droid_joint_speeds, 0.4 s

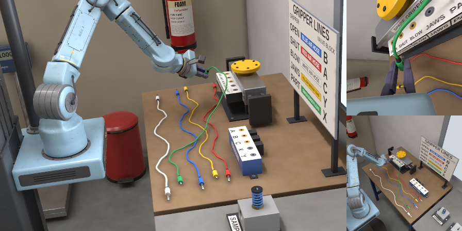R joints -63 46 -44 121 -5 -40 -87, 585 275 132, 79 28 -55, -8 -84 -54, 13. Torso joints 509. Camera 370 -1591 870, 4 90 -43, 99 -9 -11

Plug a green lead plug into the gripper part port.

[-0.22, 0.36, -0.49, -0.02, 0.39, -0.16, -0.36, 0.99, 0.000]
